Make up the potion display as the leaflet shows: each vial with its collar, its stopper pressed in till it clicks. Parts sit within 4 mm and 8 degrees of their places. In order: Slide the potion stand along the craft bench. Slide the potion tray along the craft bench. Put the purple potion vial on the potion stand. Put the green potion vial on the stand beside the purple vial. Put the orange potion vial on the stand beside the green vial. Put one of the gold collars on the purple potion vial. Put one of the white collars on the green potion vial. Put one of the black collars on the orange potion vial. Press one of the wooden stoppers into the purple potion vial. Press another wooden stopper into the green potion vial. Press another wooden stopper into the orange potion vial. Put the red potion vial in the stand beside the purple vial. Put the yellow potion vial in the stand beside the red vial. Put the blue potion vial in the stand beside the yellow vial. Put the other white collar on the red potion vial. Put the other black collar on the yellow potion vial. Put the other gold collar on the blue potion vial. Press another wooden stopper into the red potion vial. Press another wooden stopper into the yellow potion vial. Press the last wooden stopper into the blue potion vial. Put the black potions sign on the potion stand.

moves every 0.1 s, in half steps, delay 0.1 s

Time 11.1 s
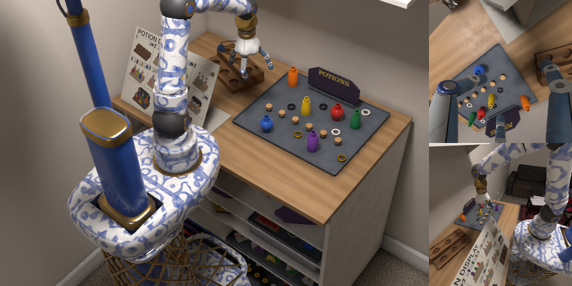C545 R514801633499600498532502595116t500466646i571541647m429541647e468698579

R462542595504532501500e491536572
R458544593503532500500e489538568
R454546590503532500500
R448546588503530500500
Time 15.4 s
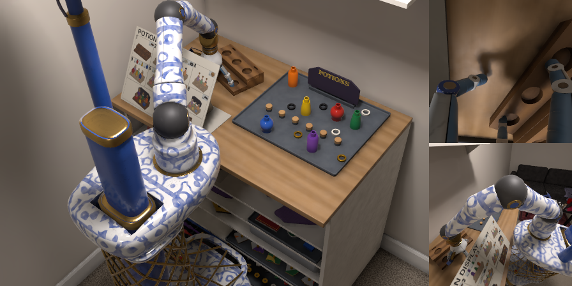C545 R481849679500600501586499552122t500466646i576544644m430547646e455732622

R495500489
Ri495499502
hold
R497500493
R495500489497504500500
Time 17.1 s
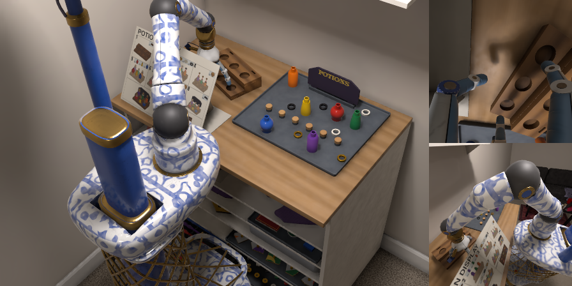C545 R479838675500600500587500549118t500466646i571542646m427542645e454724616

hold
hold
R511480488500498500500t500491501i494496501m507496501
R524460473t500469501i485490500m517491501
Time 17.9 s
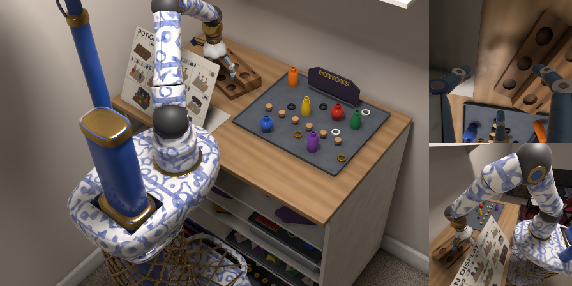C545 R488828666500600500585500553124t500431647i561536647m439535647e458715608

R574494423498490499500
R574498423497490500500i501501500
R574500420498490499500
R571500418498492499500t500499500
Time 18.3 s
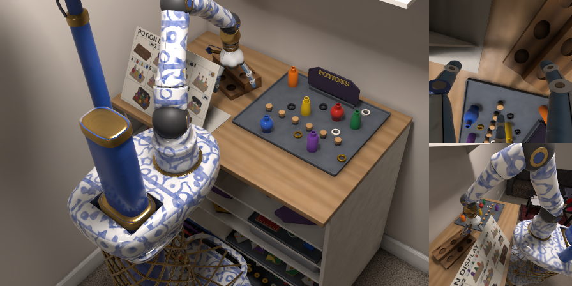C545 R504826649500600500581500559142t500419646i571541647m429541647e466709600

R566500414500492500500
R561500411500490500500
R555498409498490499500
R550500405498490499500
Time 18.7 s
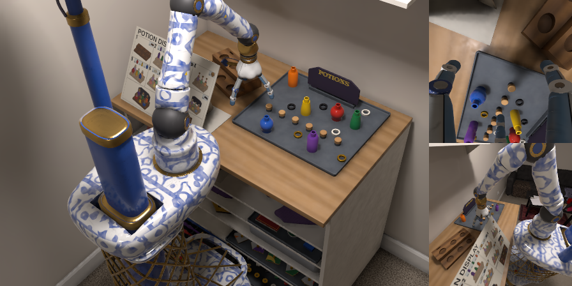C545 R518826631500600501577500564142t500418646i571541647m429541647e474705592

R545500405498492499500
R542500402498492499500
R540500399498490499500
R539502400498490499500
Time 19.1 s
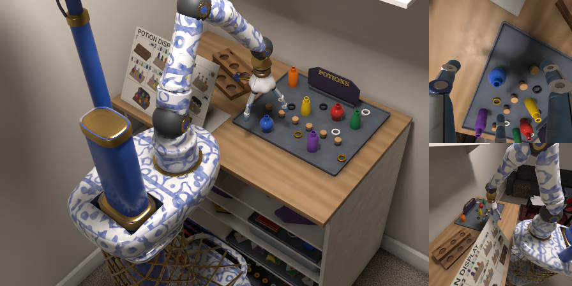C545 R527826610500600500572500570142t500418646i571541647m429541647e479702583

R539504400497492500500
R538504405499492502500
R532506420500492500500
R523510440498494499500
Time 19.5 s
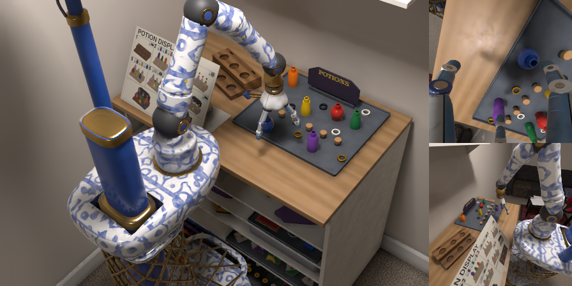C545 R535827589499600500567500574142t500418646i571541647m429541647e485701574

R510508468
R504502491
hold
hold
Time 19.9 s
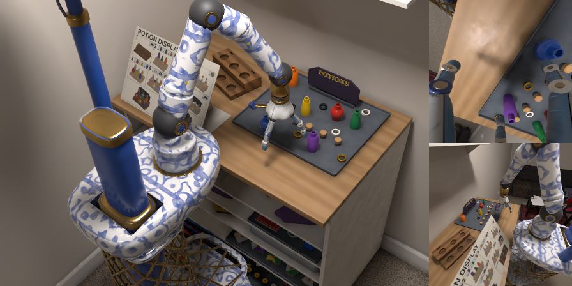C545 R538828581500600500565500576142t500418646i571541647m429541647e487701572

R501516498e508508513
R503536495
R503554495
R503564495501500498500
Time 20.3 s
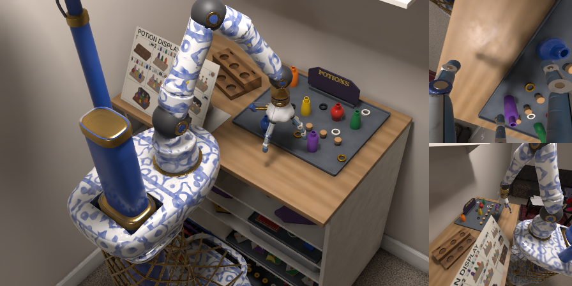C545 R539832580500600500565500576142t500418646i571541647m429541647e490703574

R502566497
R501560498
R500546500
R500532500
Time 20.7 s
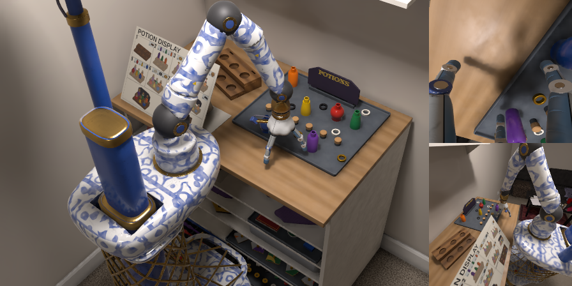C545 R539845579500600500565500576142t500418646i571541647m429541647e500710577

R499516502
hold
hold
hold
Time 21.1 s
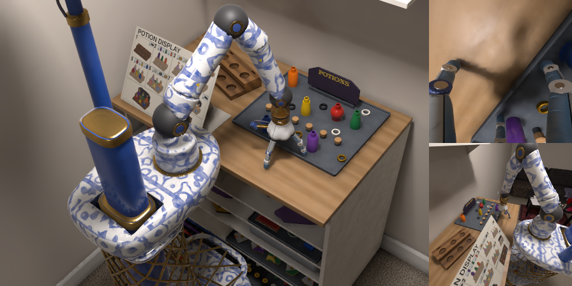C545 R539849579500600500565500576142t500418646i571541647m429541647e503713577

R496500495
R493500490
R490498486
R489498485
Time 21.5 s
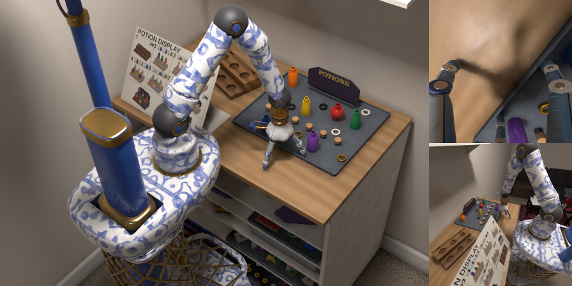C545 R538849578500600500565500576142t500418646i571541647m429541647e503712576

R486500482
R482500477m500498500
R480500476i500495501m500497500
R482500477
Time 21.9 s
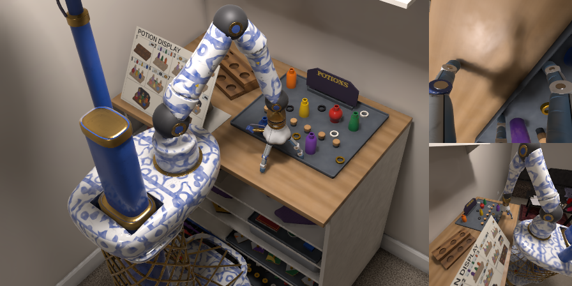C545 R535849575501600500565499576142t500418646i571544646m429543646e503711574

R481500479i500494501m500496501
R482500480
R489500485i500494501m500496501
R495498494
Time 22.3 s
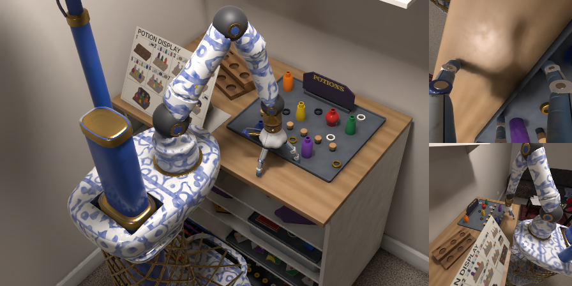C545 R532849571501600500565499576142t500418646i571542646m429542646e503710571

R500488503i499495501
R505474506i499494501
R504456505
R503440502i500501500m500501500
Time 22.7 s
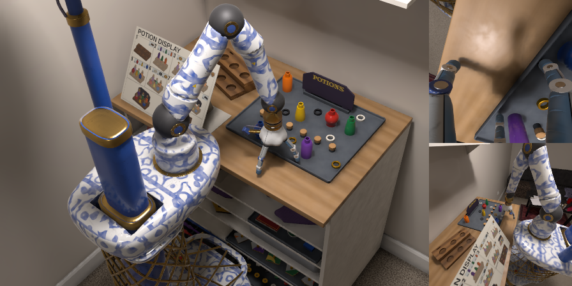C545 R532846571500600500565500576142t500418646i571537647m429539647e500708571

R500434500i500504500m500502500
R500436500
R500446500i500502500
R500460500
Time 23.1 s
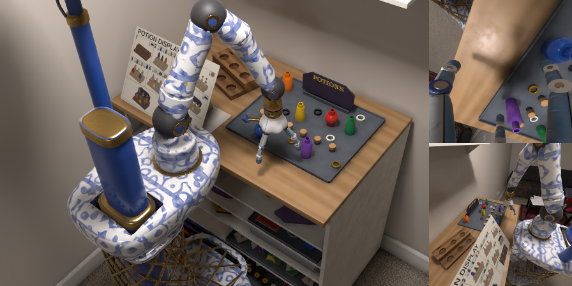C545 R532832572501600501565499576142t500418647i571541647m428541647e489701569

R500478500
hold
hold
hold
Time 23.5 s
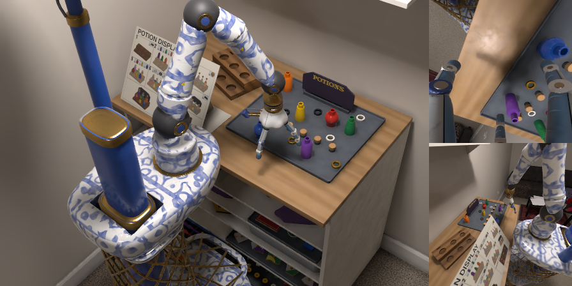C545 R533828571500600500565500576142t500418647i571541647m428541647e484699567

hold
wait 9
R521498505500508500500t500503500i497499500m503499500
R546498508499514502500t500509500i493496500m508496500
R566500510499518502500t500512500i490495500m510495500
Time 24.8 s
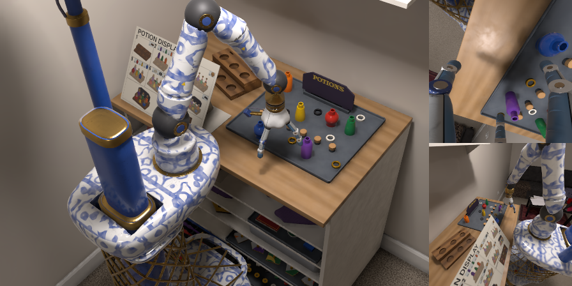C545 R535828572500600500568500574142t500420647i569540647m431540647e485699568

R577500513500522500500t500511500i491495499m509495499e541528532
R581498513501526498500t500508500i491495499m509495499
R581498513501526498500t500506500i491495500m509495500
R569498510500520500500t500505500i490494500m510494500
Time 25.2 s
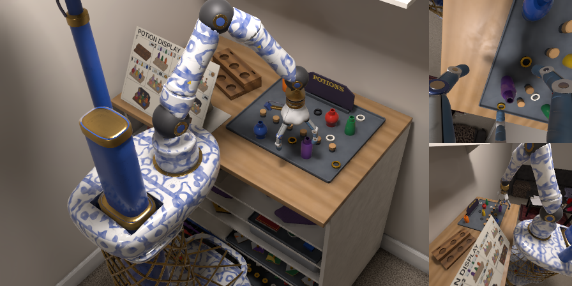C545 R552828575499600500579501561116t500433647i557533647m443533647e494705574

R553498508498514499500t500505500i490494500m510494500
R528498505500508497500t500506500i490494500m510494500
Rt500508500i490494500m510494500
Rt500508500i490494498m510494498
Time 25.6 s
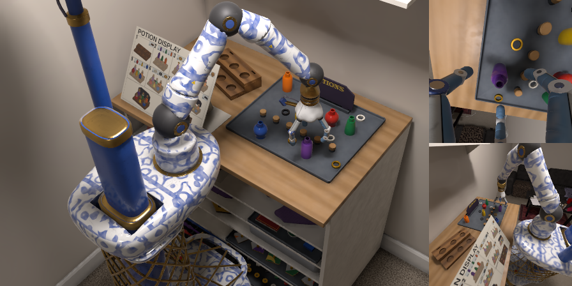C545 R561828576500600499584501554094t500440647i545526647m455526647e500710577

Rt500509500i490494494m510494494
R500500500t500508500i490494490m510494490
Rt500508500i489494488m511494488
Rt500511495i490494492m510494492
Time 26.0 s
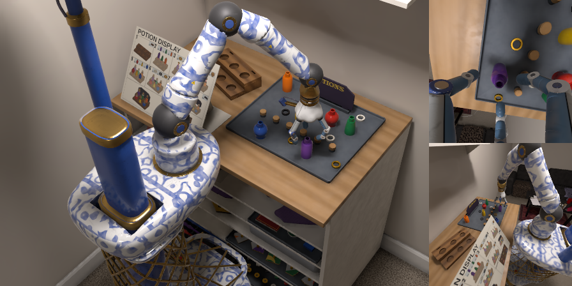C545 R561828576500600499584500554066t500451647i532518639m468518639e500710577

Rt500512491i495497496m505497496
Rt500512488
Rt500511490i497498499m503498499
Rt500509494
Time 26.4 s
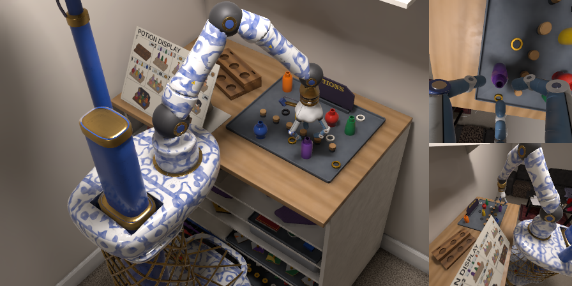C545 R561828576500600499584500554045t500466636i525514633m475514633e500710577

Rt500503501i497498498m503498498
Rt500502502i490494495m510494495
Rt500495501i500500501m500500501
Rt500501498i502501502m498501502
